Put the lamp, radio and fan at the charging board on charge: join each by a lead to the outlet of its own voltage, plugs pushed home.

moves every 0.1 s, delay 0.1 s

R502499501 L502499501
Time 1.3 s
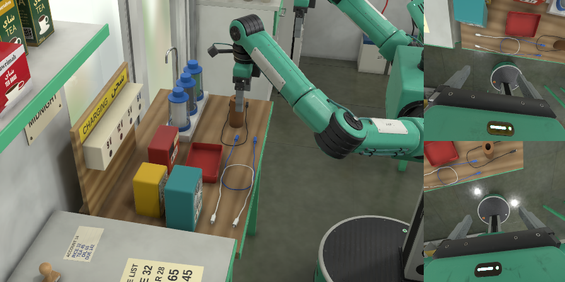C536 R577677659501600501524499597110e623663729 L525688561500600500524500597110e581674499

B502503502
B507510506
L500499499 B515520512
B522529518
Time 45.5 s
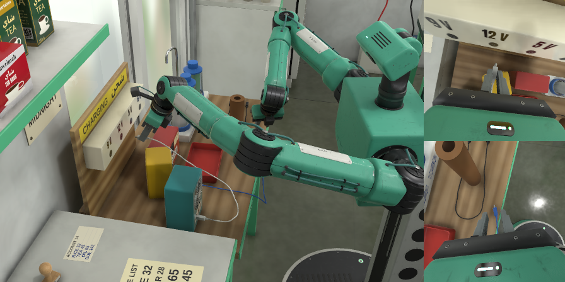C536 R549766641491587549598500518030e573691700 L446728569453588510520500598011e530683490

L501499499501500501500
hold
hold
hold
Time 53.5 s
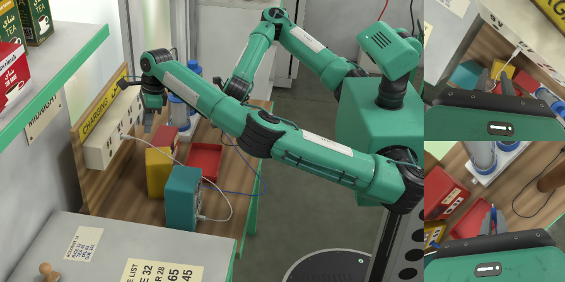C536 R502754625468589533571499571012e560683688 L453711556481598495473500596029e533676499

R457474481499484501500e488491484
R457474481499484500500e488493485 L503499498
R457474482499484500500e487494483
R457473481500483500500
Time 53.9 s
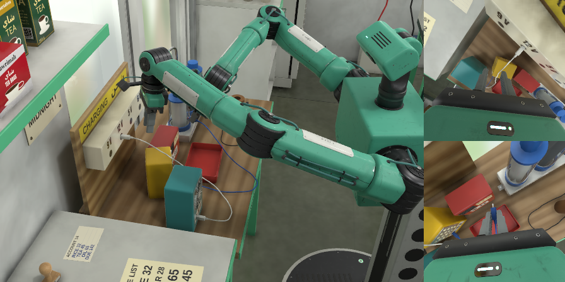C536 R483744617462589524552500586012e555679682 L454710556484599495470500595029e533675499

R458473481500483500500
R459474481499484501500
R462478484499486501500
R468482488500489500500
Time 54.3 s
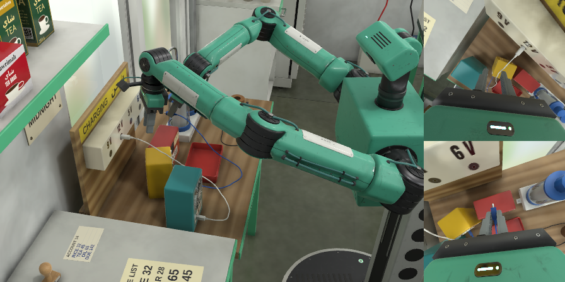C536 R464733609458590513530500595012e549677674 L454710555484599495470500595029e533675499

R476488493500493500500
R483493497500496501500
R492497500
hold
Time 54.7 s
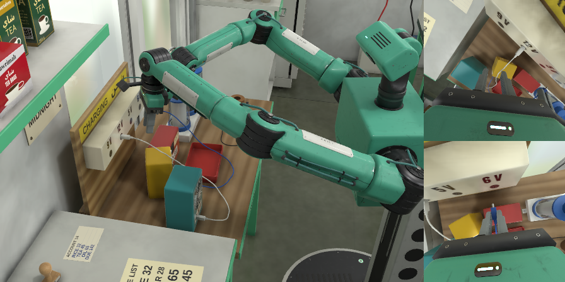C536 R454729607457590509521501598012e545677668 L454710555484599495470500595029e533675499

hold
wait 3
R501499499
L502499498
hold
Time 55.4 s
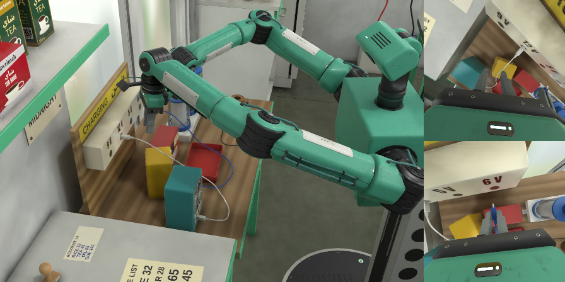C536 R454729607456590509521501598012e545677668 L454710555484599495470500595029e533675499

hold
hold
R497498501
R491498505
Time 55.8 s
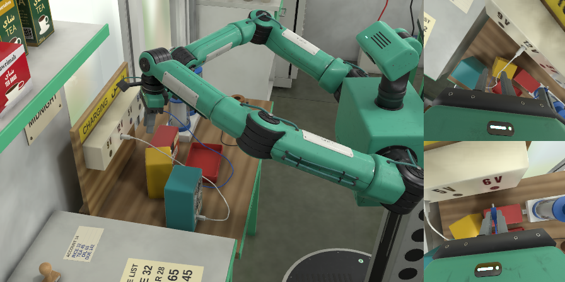C536 R454729607456590509521501598012e545677668 L454710555484599495470500595029e533675499

R487498508501500500500
R487498508
R490498505
R493498502
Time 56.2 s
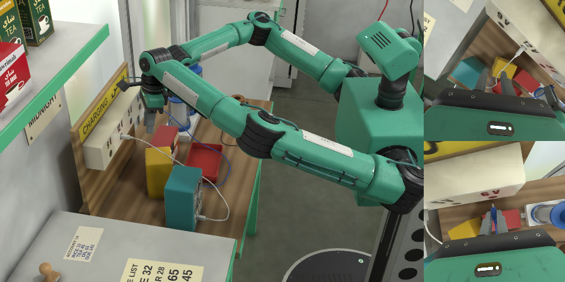C536 R449728610457590509521500598012e544678666 L454710555484599495470500595029e533675499

R494498501
R494499501
R494499500
R494498500
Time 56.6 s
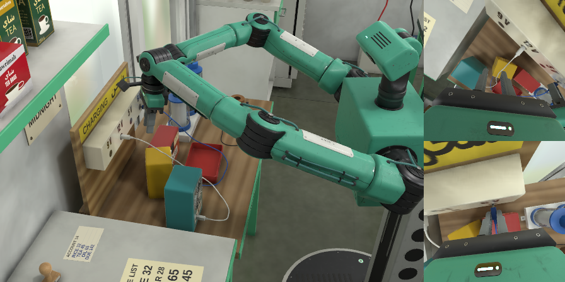C536 R446728611457590509521500598012e542679665 L454710555484599495470500595029e533675499

R495499500
R496499500
R495499500
hold
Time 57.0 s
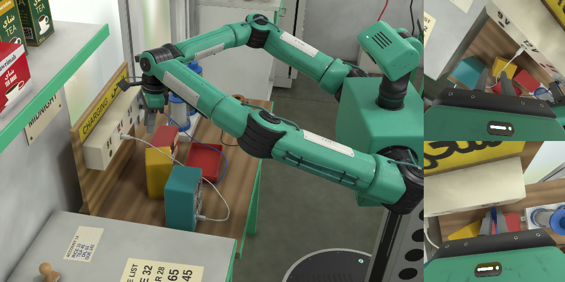C536 R445728612458590509521500598012e542679664 L454710555484599495470500595029e533675499

R494499500
hold
R496498500
R495498500
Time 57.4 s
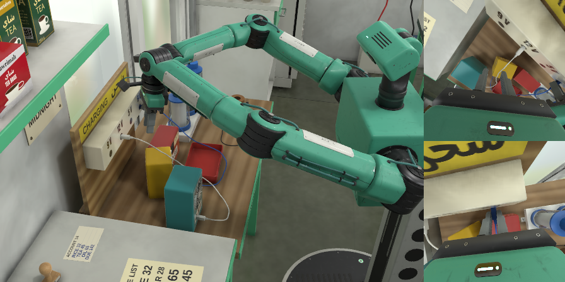C536 R444729612458590510521499598012e541680663 L454710555484599495470500595029e533675499

hold
R494498500
hold
R493498501
hold
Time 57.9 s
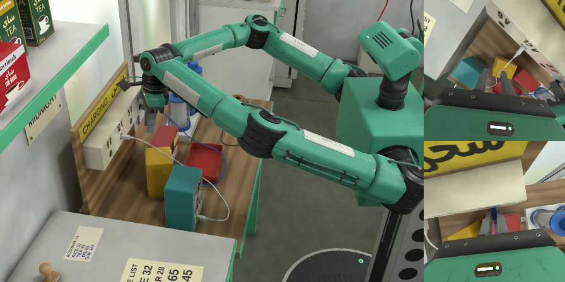C536 R444729612459591509521499598012e541680663 L455710555484599495470500595029e533675499

hold
R500500499500500500500
hold
hold
hold
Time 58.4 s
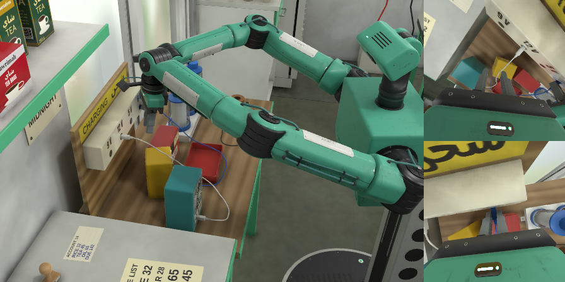C536 R444729612459591509521499598012e541680663 L454710555484599495470500595029e533675499

R501498499500500500500
hold
hold
hold
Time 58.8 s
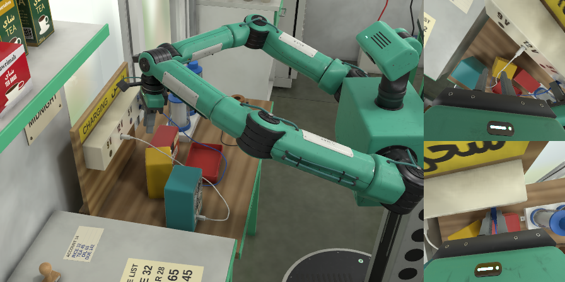C536 R444729612460591509521499598012e541680663 L454710555484599495470500595029e533675499

hold
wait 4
R502499499500500500518
hold
hold
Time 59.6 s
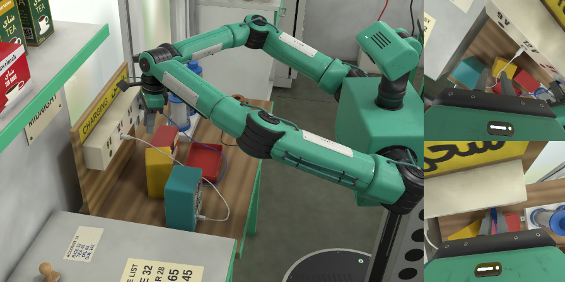C536 R444729612460591509521499598024e541680663 L454710555484599495470500595029e533675498

hold
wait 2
R504490498500500503500
R508482499500500504500
R515475503500503502500
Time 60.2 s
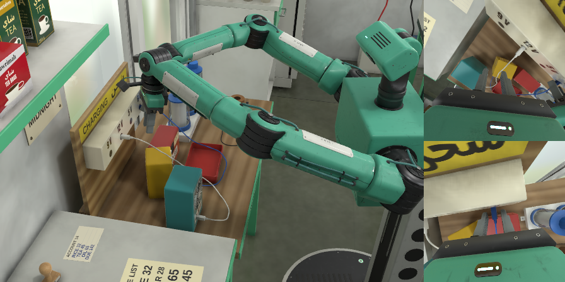C536 R444728612458590509521499598030e542679664 L454710555484599495470500595029e533675499

R523476509500506500500
R532483520500511500500
R539494530500516500500
R543502536500519500500
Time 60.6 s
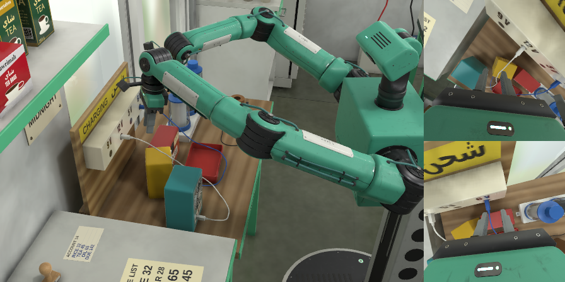C536 R453719616457589513529500596030e548675670 L454710555484599495470500595029e533675499

R542506537500519499500
R541509537500519499500e524501526
R540511537501519499500
R539514537501519499500
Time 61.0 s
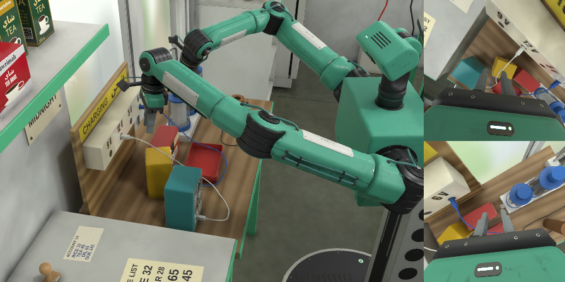C536 R471721632462589524554500584030e559674684 L454710555484599495470500595029e533675499

R539516538500519499500
R537517540500519500500
R535518539501518500500
R534520540501518499500
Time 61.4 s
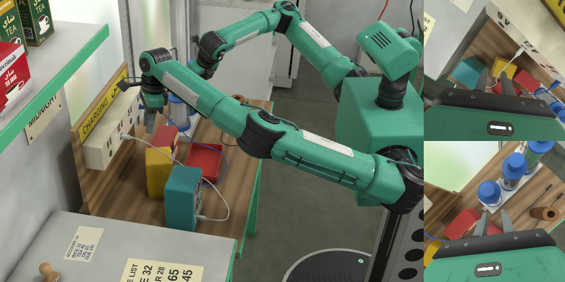C536 R487728649470589534575500566030e571679695 L454710555484599495470500595029e533675499

R531520541501518499500e524516519
R528521542500518499500e524515517
R526522543500519500500
R524523543501518500500
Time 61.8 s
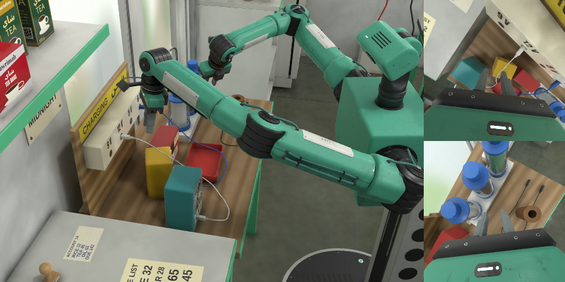C536 R500737667481589541590499544030e583686704 L454710555484599495470500595029e533675498

R522524543501518500500
R521525542501518500500
R521526541502518500500
R520527538502518500500
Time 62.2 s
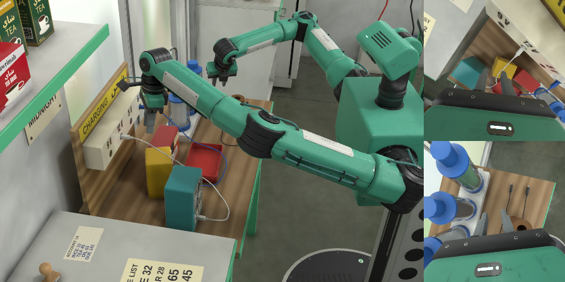C536 R510748686492589545598499518030e593696710 L454710555484599495470500595029e533675498

R519529534502519500500
R518530530503519500500
R517532527503518500500e505506502
R514533521503514500500e501506501
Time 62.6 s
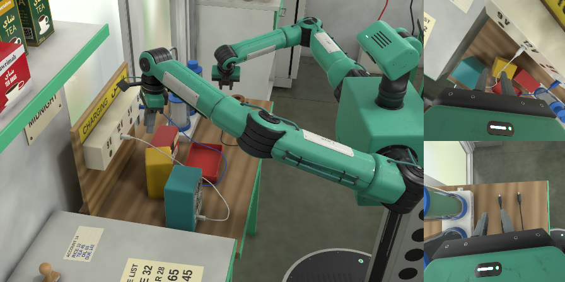C536 R518761701506587549599499490030e599702713 L454710555484599495470500595029e533675498

R510531515502511501500e497510500
R507526508501507500500
R503518503
R501507500
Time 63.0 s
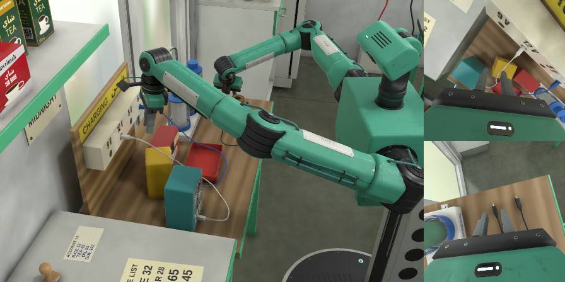C536 R522775709514586549596500472030e599706713 L454710555484599495470500595029e533675498

R501501499
R501498499500500501500
hold
R501499499
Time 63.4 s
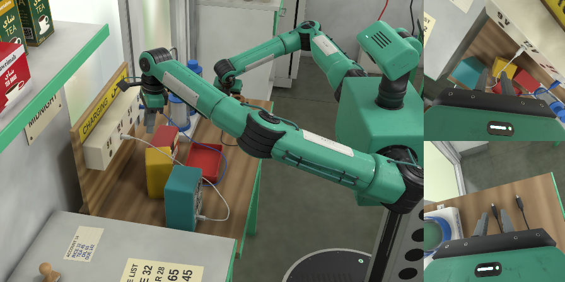C536 R522777709514586549596500472030e600706713 L454710555484599495470500595029e533675498

R501503500500501500500
R501507501499501500500
R501512502498501501500
R501514502498501501500
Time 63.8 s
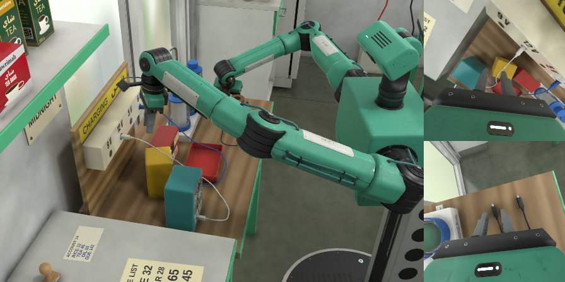C536 R522779709514586549596500472030e599706713 L454710555484599495470500595029e533675498

R502512501
R501509500499501500500e495504499
R501506499e498505500
R501502499e496503499
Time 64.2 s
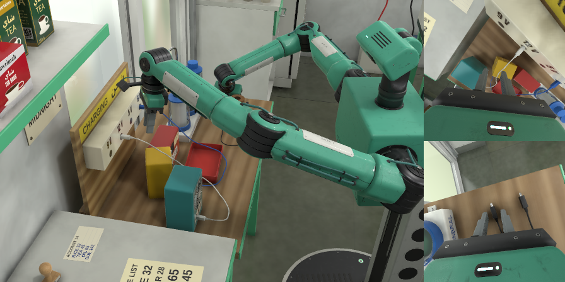C536 R522784710515587546595500470030e599708713 L454710555484599495470500595029e533675498

R501500499
hold
L501500498
hold
